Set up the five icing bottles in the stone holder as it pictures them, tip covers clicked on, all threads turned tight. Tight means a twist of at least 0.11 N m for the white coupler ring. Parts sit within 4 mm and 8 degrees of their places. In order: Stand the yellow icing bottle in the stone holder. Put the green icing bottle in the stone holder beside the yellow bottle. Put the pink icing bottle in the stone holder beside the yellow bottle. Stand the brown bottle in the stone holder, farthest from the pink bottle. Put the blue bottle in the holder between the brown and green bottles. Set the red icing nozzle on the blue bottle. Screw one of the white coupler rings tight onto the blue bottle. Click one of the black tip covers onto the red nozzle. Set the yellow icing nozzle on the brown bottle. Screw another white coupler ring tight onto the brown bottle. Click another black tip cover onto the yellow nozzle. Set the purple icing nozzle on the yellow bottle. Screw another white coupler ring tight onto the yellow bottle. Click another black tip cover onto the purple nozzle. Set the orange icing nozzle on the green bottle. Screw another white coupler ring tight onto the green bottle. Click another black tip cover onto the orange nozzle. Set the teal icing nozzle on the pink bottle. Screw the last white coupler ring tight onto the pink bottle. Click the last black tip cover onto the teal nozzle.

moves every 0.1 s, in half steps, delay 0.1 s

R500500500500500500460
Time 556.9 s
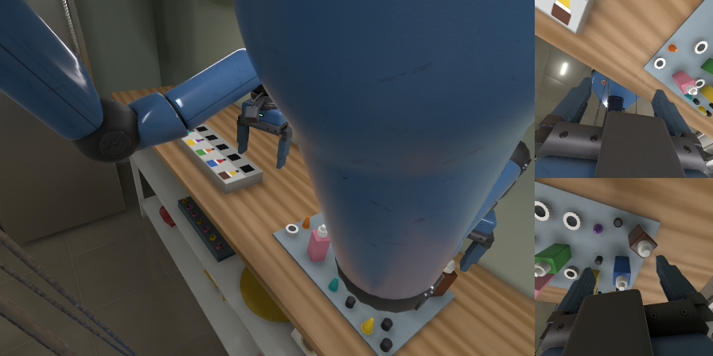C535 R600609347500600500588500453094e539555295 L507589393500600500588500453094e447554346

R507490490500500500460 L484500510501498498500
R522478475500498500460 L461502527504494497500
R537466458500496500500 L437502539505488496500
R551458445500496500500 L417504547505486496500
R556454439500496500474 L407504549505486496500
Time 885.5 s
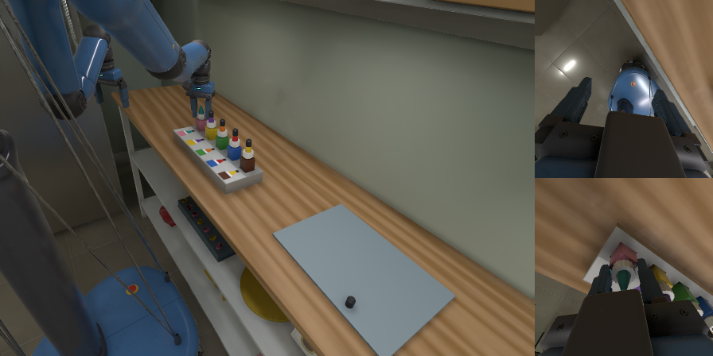C535 R448616504500600500600500500041e445546425 L365613506500600504599501483094e375580428

R500498500500394500500
R500498500500394500500
R500500500500394500500
R498500499500394500500
R498498499501402498500
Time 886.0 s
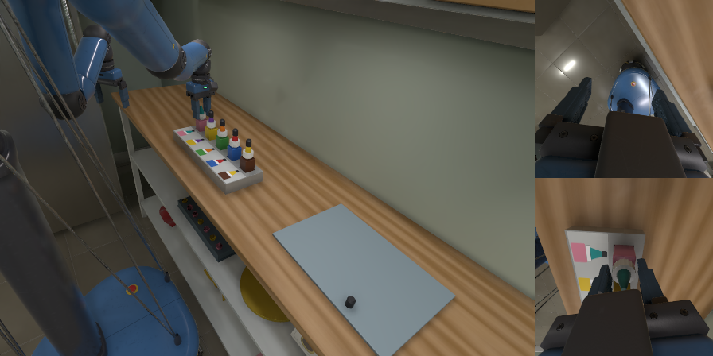C535 R448616504500600500553500585041e445545426 L365613506500600504599501483094e375580428

R500498500501440498500
R500500500500480500500
hold
hold
R501500498500500500487
hold
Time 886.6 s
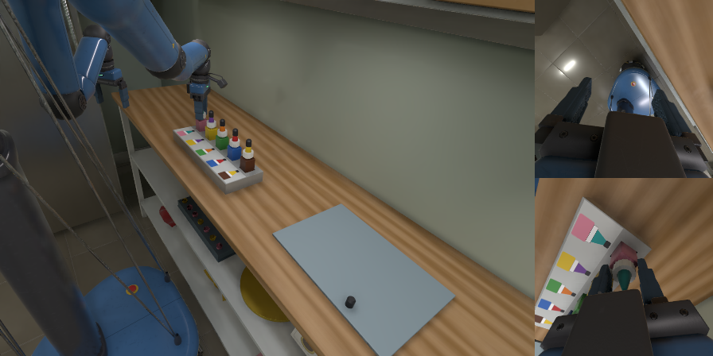C535 R448616504500600500509500600041e445545425 L365613506500600504599501483094e375580428

hold
hold
hold
hold
R500498500500508500495
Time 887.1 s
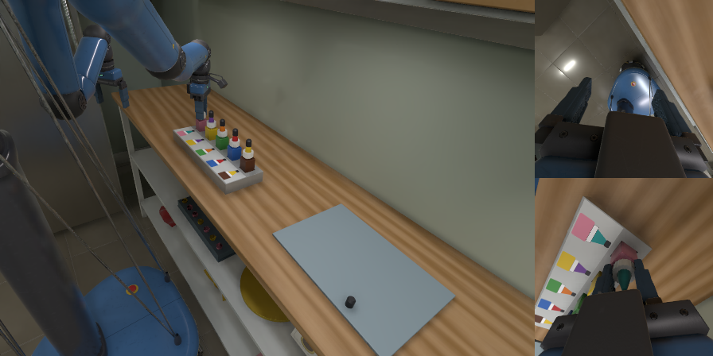C535 R448616504500600500509500600032e445546425 L365613506500600504599501483094e375580428

R500500500500546500500
R500500500500584500500
R500500500500602500500
R500500500500606500500
R500500500500606500500
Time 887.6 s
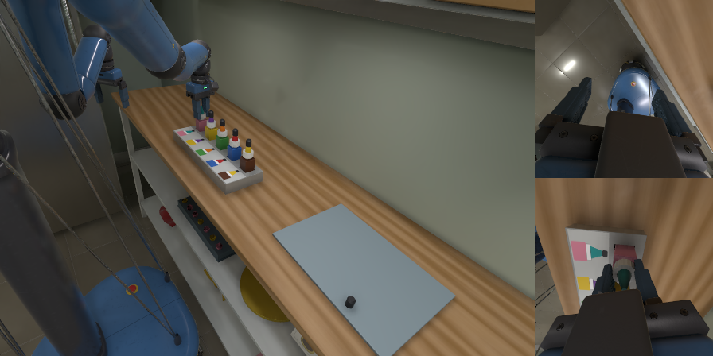C535 R448616504500600500566500575032e445545425 L365613506500600504599501483094e375580428

R500500500500604500500
R500500500500606500500
R502500501501606498500
R502500501501606498500
R502500501500606500500
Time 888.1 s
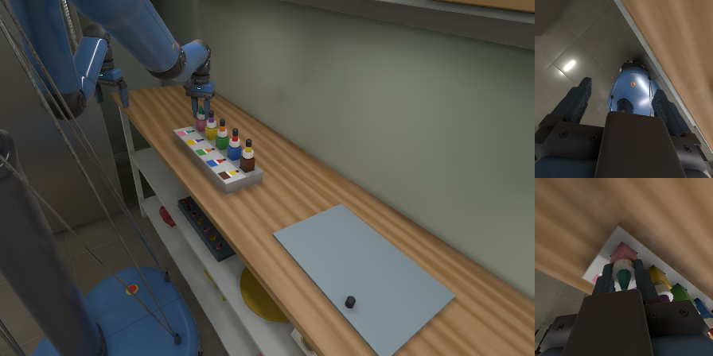C535 R448616504500600500599500484032e445546425 L365613506500600504599501483094e375580428

R502500501500606500500
R502500501500606500500
R500500500500606500500
R500500500498606499500
R500500500498606499500
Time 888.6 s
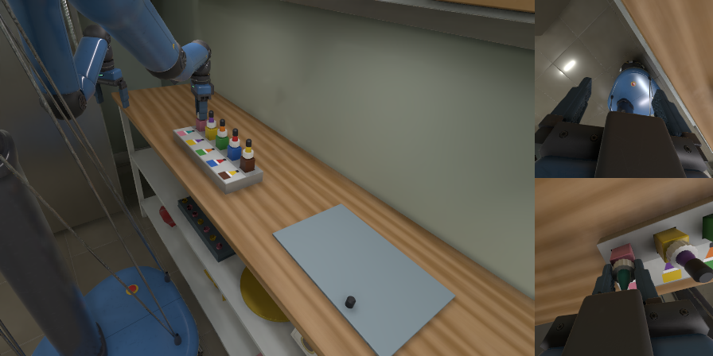C535 R448616504499600500539500408032e445545425 L365613506500600504599501483094e375580428

R501502498500606500500
R501502498501606498500
R501502498500606500500
R501502498500604500500
R501502498498606499500
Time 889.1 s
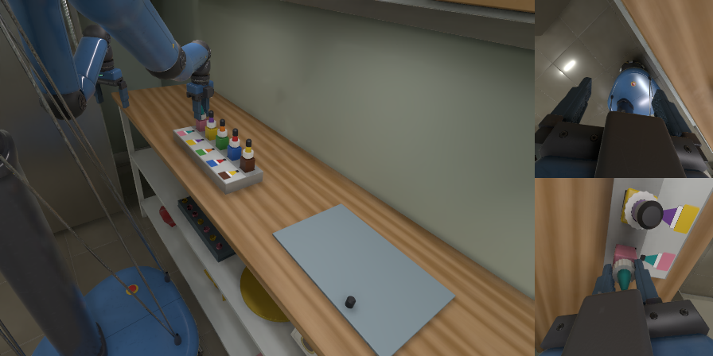C535 R448617504500600500442500418032e445545425 L365613506500600504599501483094e375580428

R501502498498606499500
R501502498500600500500
R501502498500562500500
R501500498500524500500
hold
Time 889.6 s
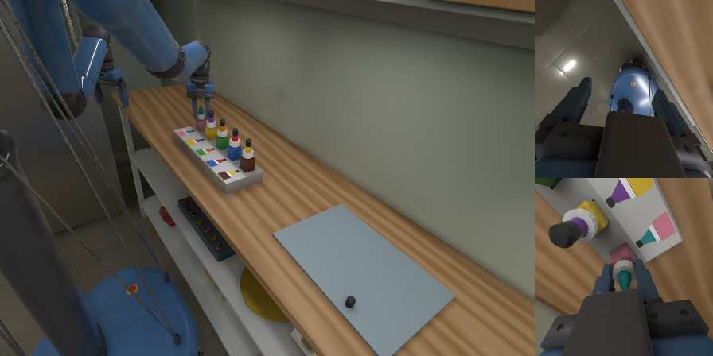C535 R448617504500600500402500481034e445545425 L365613506500600504599501483094e375580428

R502500501500502500493
R502500501500502500504
hold
R502500501500502500511
hold
R500496500
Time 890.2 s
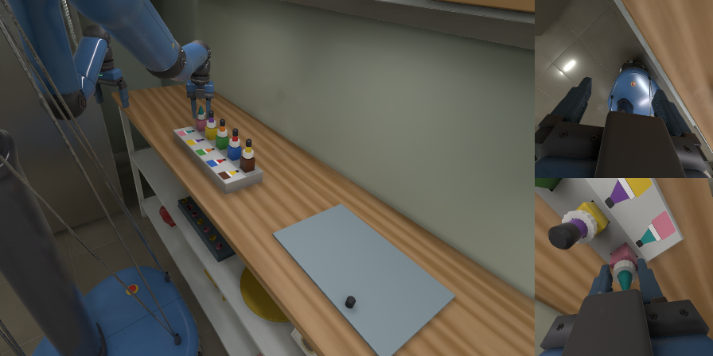C535 R448617504500600500402500482044e445545426 L365613506500600504599501483094e375580428

R498470499
R499444497
R505428491
R514430478
R532454451500498500500
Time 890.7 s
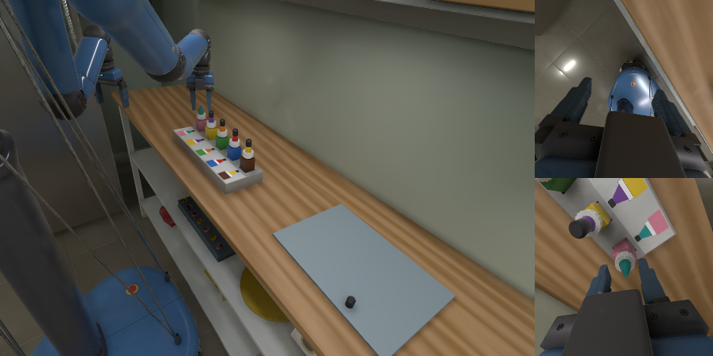C535 R449606504500600500402500482044e445548424 L365613506500600504599501483094e375580428

R548480428
R557496415500498500500
R559498411504498500500
R559500411508498497500
R559502411509498496500
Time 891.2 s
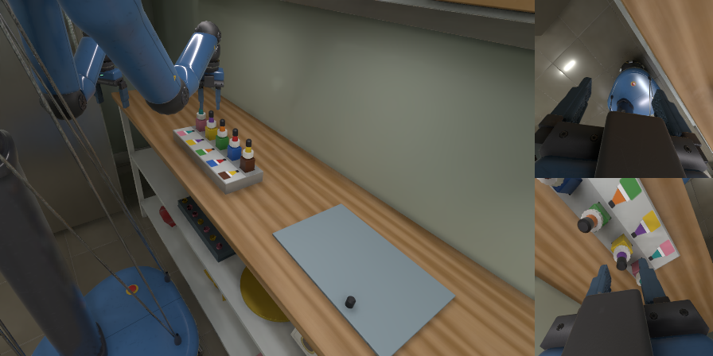C535 R461600485500600503402500481044e450563407 L365613506500600504599501483094e375580428

R559502411509498496500
R558502413509498496500
R560502414510500494500
R561502412508500493500
R561500412505498494500
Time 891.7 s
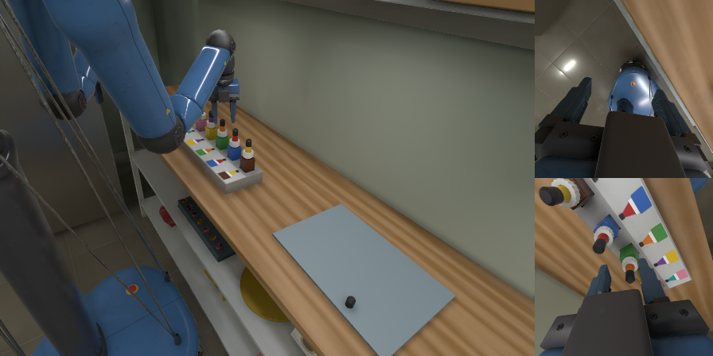C535 R477600461504599513402507480044e452575384 L365613506500600504599501483094e375580428

R559500411504498493500
R558502413501500494500
R559504411499500493500
R561506412497498494500
R559510411493498496500
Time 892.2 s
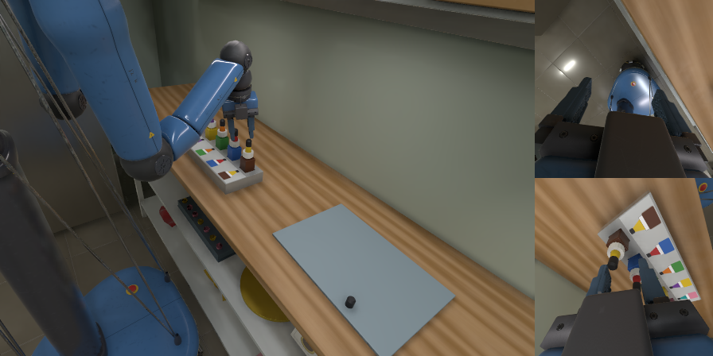C535 R494600437510598517403513479044e450579367 L365613506500600504599501483094e375580428

R557516410492500498500
R557520410492500498500
R559522411489500499500
R557524410488498501500
R557526412489498503500
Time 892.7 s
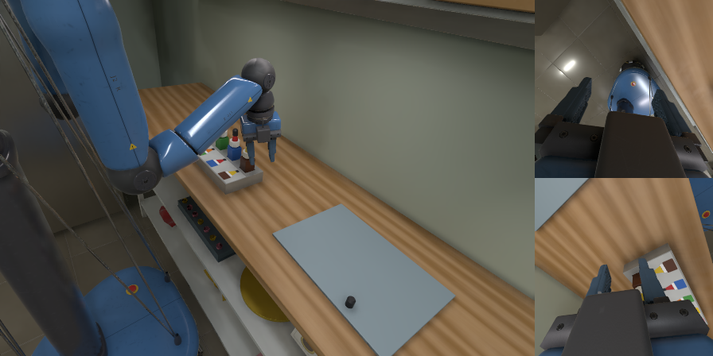C535 R510604412511599510403513477044e448580359 L365613506500600504599501483094e375580428

R557526412491500504500
R557524412492500507500
R557524412492498507500
R557524412494498508500
R557524412494498508500
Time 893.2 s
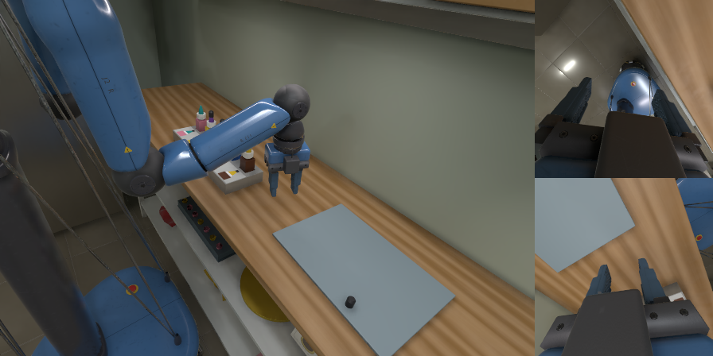C535 R525611388505600503403506475044e452580358 L365613506500600504599501483094e375580428

R557526412495498506500
R557524412
R557524412499500502500
R559524411
R559524411498498499500
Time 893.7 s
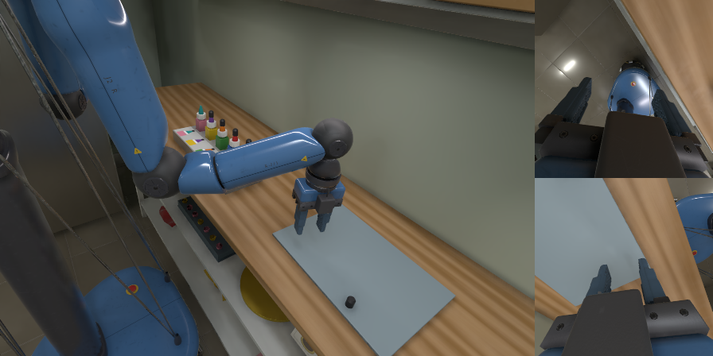C535 R540618364500600501403500474044e463578356 L365613506500600504599501483094e375580428

R558524413
R560524414498498499500
R558522418
R547518430
R534512448
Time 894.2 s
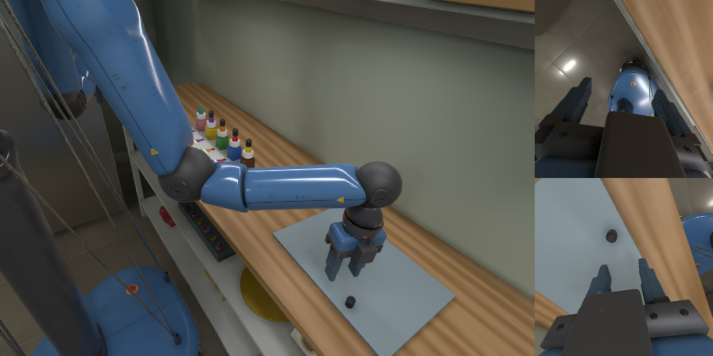C535 R556624340500600500404500472044e477573349 L365613506500600504599501483094e375580428

R518506473
hold
hold
hold
hold
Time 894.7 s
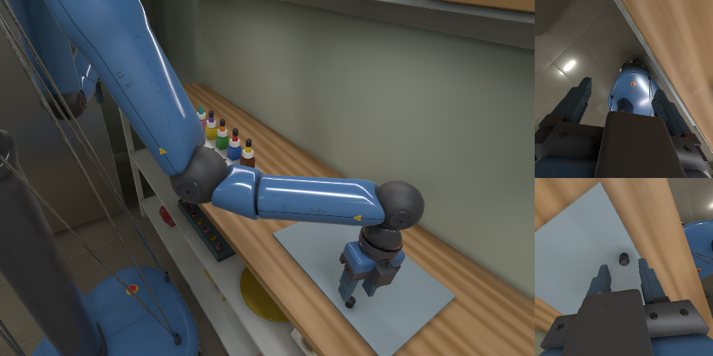C535 R560626333500600500404500472044e482571347 L365613506500600504599501483094e375580428

hold
R503500499
hold
hold
hold
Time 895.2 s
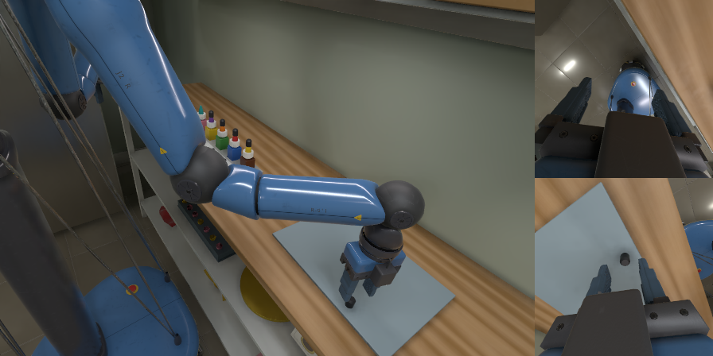C535 R561626333500600500404500472044e482571347 L365613506500600504599501483094e375580428

R500516500500498500490
R498532499
R497538501
R500536500
R500528500
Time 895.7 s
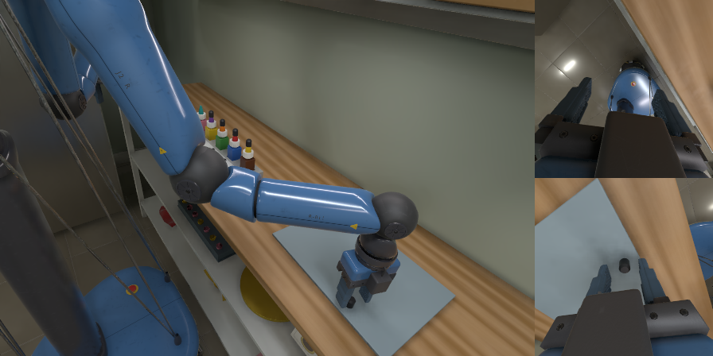C535 R560633333500600500404500472039e482571347 L365613506500600504599501483094e375580428

R500518500
hold
R500502500
hold
hold
R500500500500500500477
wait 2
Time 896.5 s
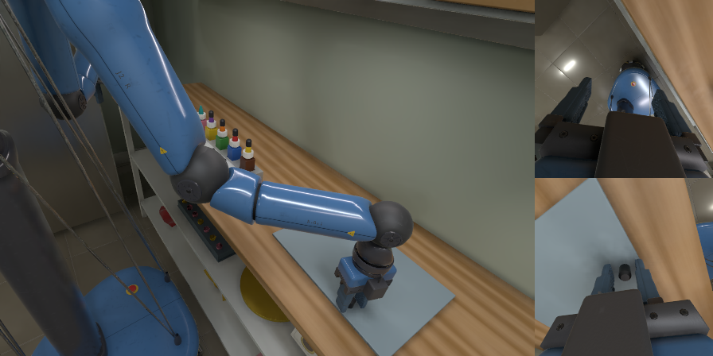C535 R560636333500600500404500472034e482571347 L365613506500600504599501483094e375580428

R500498500
hold
hold
R497498505
R484490523
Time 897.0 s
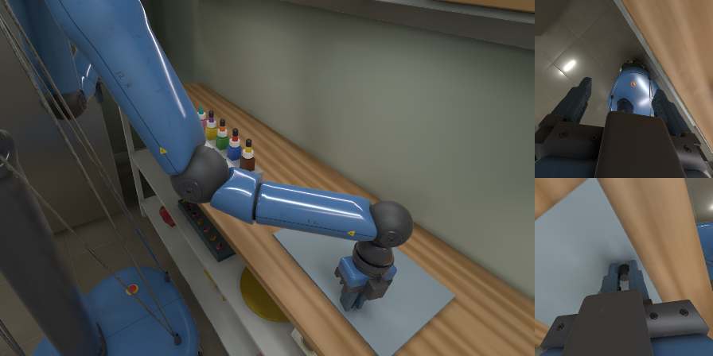C535 R560636333500600500404500472017e482571347 L365613506500600504599501483094e375580428

R469482547500500500490
R454476568
R444470582
R442468587
R443468588
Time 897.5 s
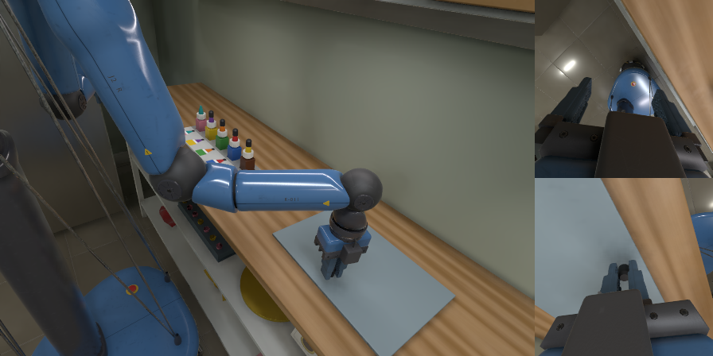C535 R549630350501600499404500472017e471576352 L365613506500600504599501483094e375580428

R444468586
R443468585
R442468587
R443468588
R443468588502498501500
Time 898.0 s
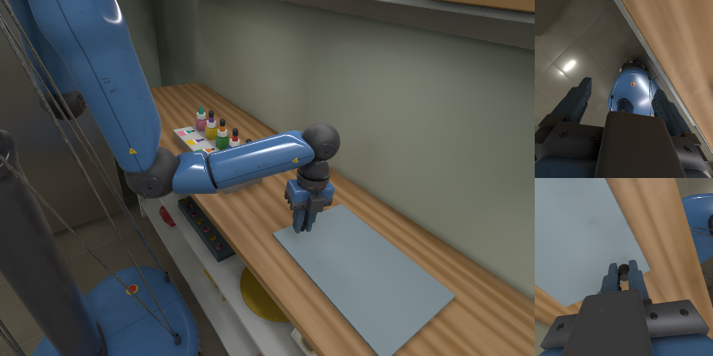C535 R534621374501600499404500472017e458579357 L365613506500600504599501483094e375580428

R443468588
R445468589504500497500
R445468589505500494500
R445468589508500493500
R447468590509500491500
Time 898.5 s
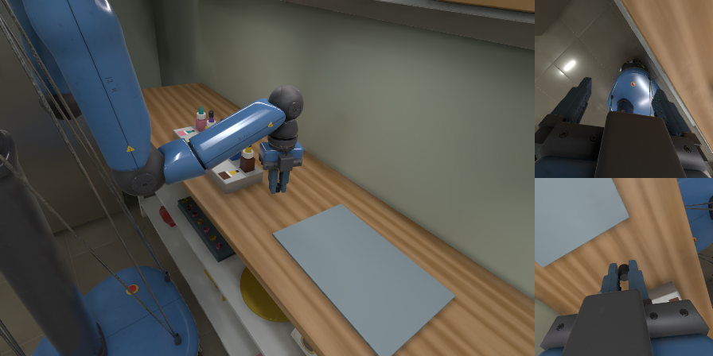C535 R518612398504600502404505471017e451580359 L365613506500600504599501483094e375580428

R447468590511498492500
R444468591512498495500
R444468591513500497500
R445468593513500497500
R445472593510498498500
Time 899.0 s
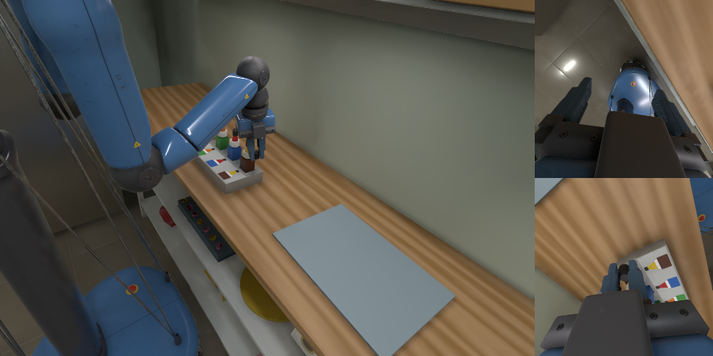C535 R503603422510599511405513471017e449580361 L365613506500600504599501483094e375580428

R442478594508498502500
R441486593506500505500
R441494593503500506500
R441498593499498506500
R439498592496498507500
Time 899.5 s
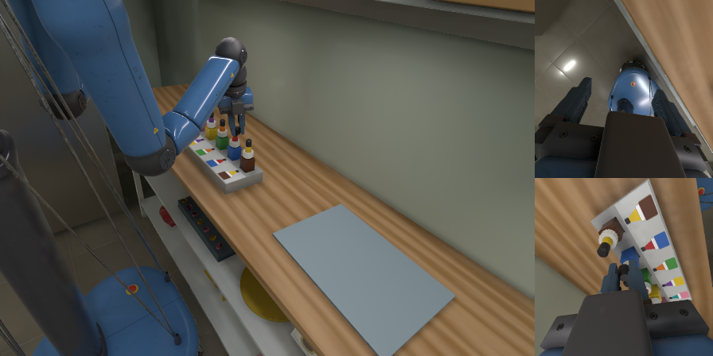C535 R487599447508598516405512471017e451578372 L365613506500600504599501483094e375580428

R439500592495500506500
R439500592495500506500
R440498590492498507500
R439498588490498506500
R439498588489500503500
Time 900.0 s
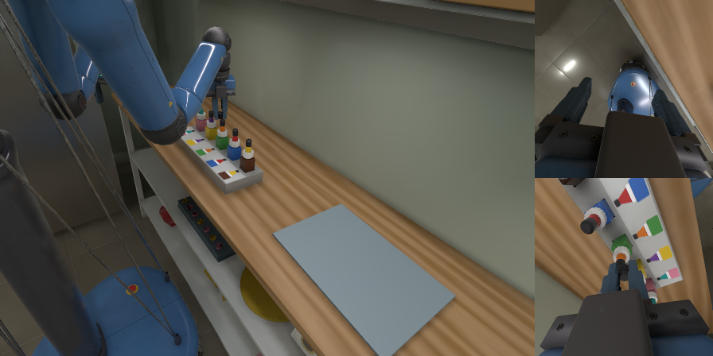C535 R470599472502600508405504469017e452571392 L365613506500600504599501483094e375580428

R441500589489500503500
R441500589492500503500
R443502588495500502500
R451508578
R459514562
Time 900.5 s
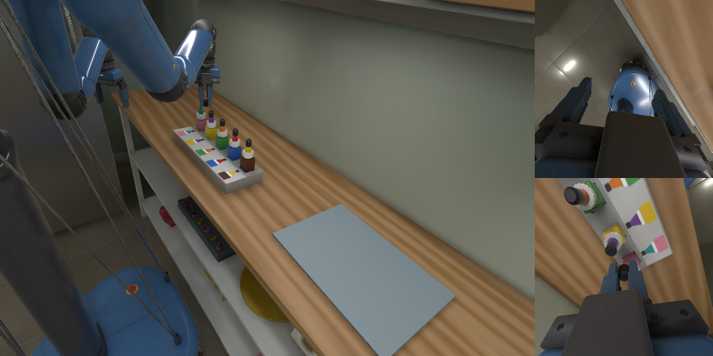C535 R453600496500600499405500469017e447556416 L365613506500600504599501483094e375580428

R473512540
R488506523
R497502510
R499500502
hold
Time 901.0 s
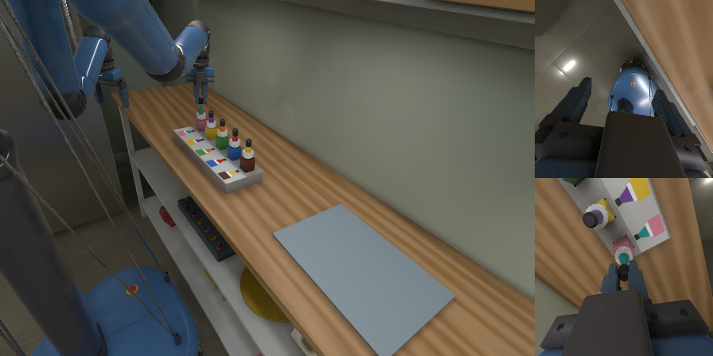C535 R448602504500600500405500469017e445547424 L365613506500600504599501483094e375580428

hold
R499508502
R499516502
R500520500
R500522500
R501524498
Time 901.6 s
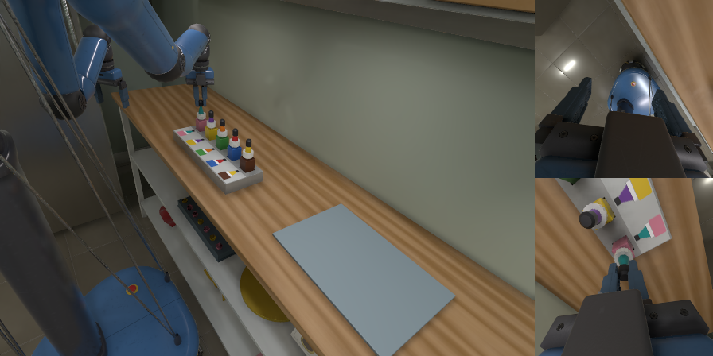C535 R448605504500600500405500469017e445547424 L365613506500600504599501483094e375580428

R500522500
R501528498
R501536498
R501538498
hold
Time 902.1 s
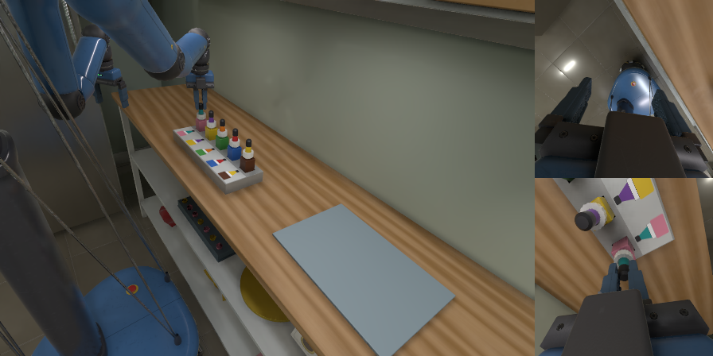C535 R448608504500600501405500469017e445546425 L365612505500600505599501483094e375580428

R502520496
R502502496
R502488496
R502476496
R500476496
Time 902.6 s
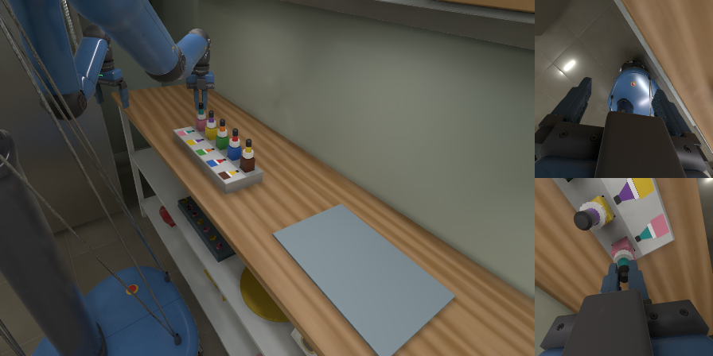C535 R448608505500600500405500469016e445547424 L365613506500600504599501483094e375580428

hold
hold
R500498500
hold
hold
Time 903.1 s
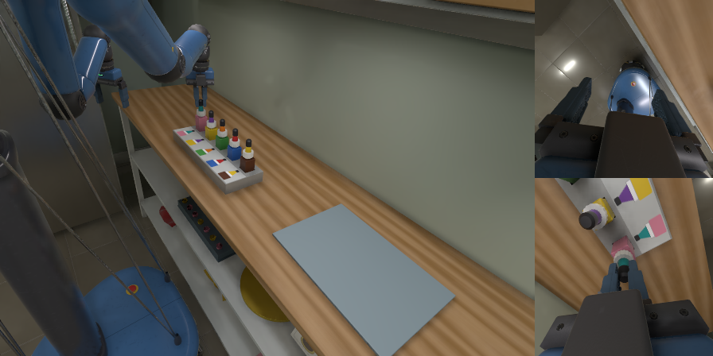C535 R448605504500600501405500469016e445547424 L365613505500600504599501483094e375580428

hold
R501508498
R501518498
R501516498
R500510500
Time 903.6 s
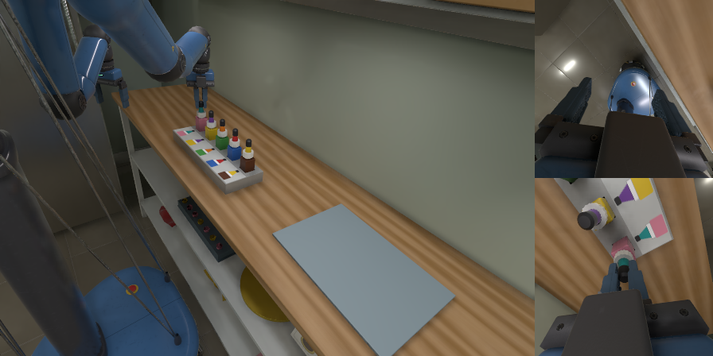C535 R448607504500600500405500469016e445547424 L365613506500600504599501483094e375580428

hold
hold
R499502497500498500540
R501502498500498500540
R501502498498500499540
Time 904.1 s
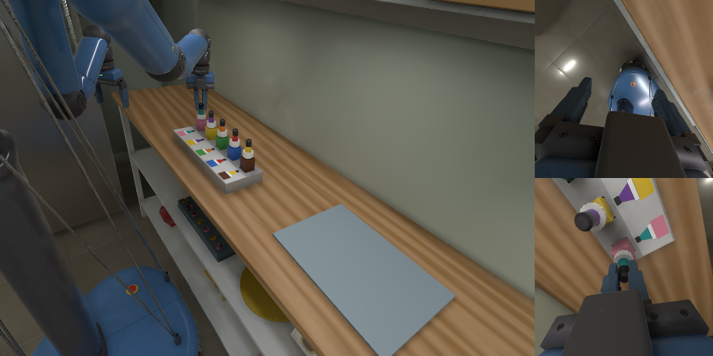C535 R448608504500600500405500468016e445547424 L365613506500600504599501483094e375580428

R500502500498500499540
R499498502500500500528
hold
hold
hold
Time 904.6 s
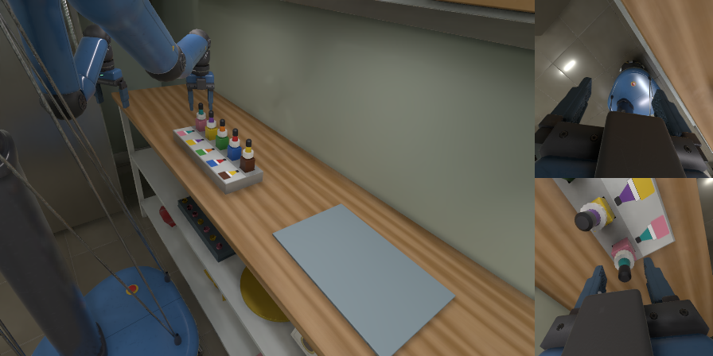C535 R448609504500600500405500468060e445546425 L365613506500600504599501483094e375580428

R501496498
R500474496503500499500
R500454487504500500500
R498456461506500501500
R495464435509500500500
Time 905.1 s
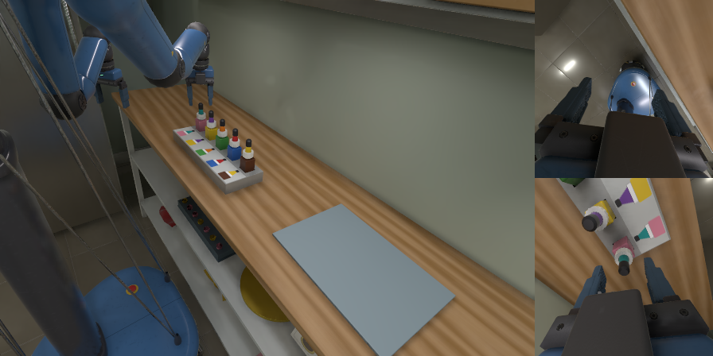C535 R448602502500600503405501468060e445549422 L365613506500600504599501483094e375580428

R497474415510500498500
R497484402510500498500
R496490408509500500500
R496494428509500500500
R498496456
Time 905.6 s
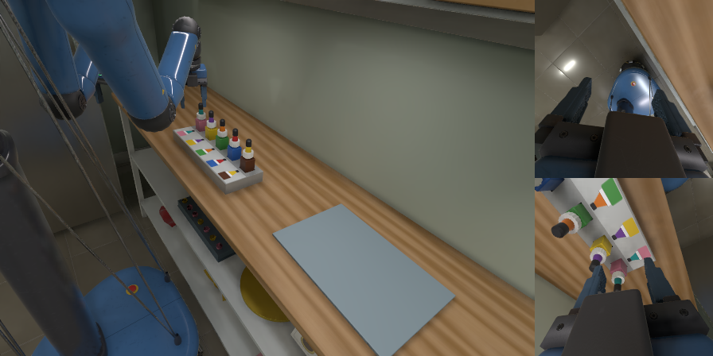C535 R447596479500599513405504469060e444568400 L365613505500600504599501483094e375580428

hold
R499502497
hold
R500500500
hold
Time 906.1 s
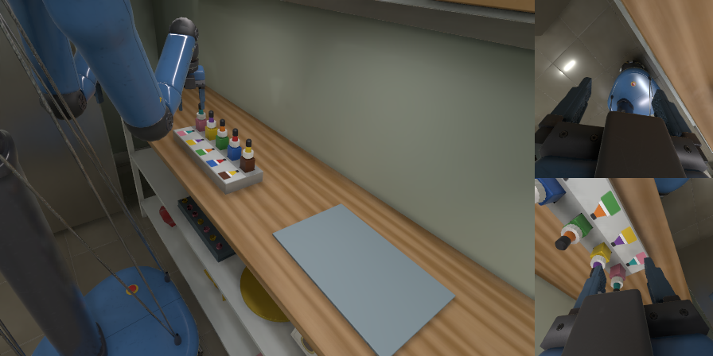C535 R447596475500599514405505469060e444571394 L365613506500600504599501483094e375580428

hold
R498498499
hold
hold
hold
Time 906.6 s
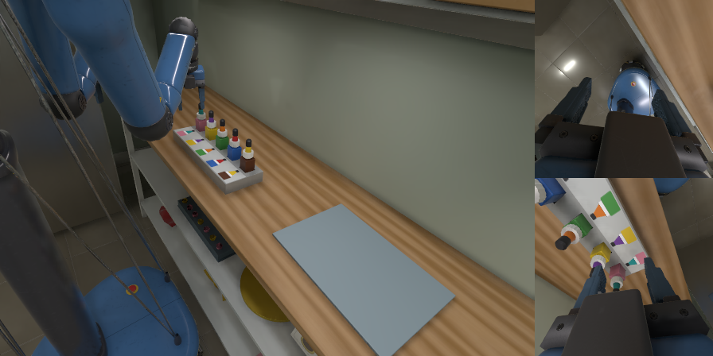C535 R447596475500599514405505469060e443571394 L365613506500600504599501483094e375580428

hold
hold
hold
hold
hold
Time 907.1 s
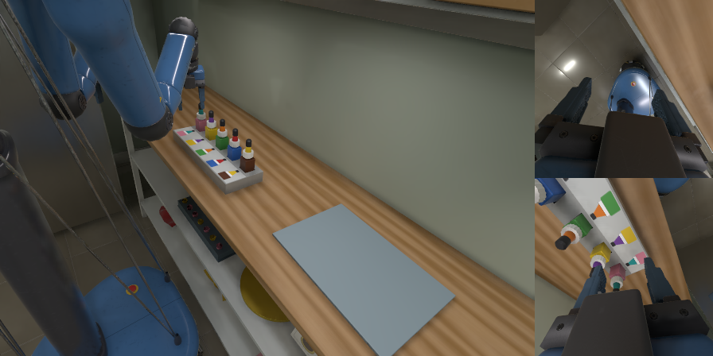C535 R447596475500599514405505469060e443571395 L365613506500600504599501483094e375580428

done
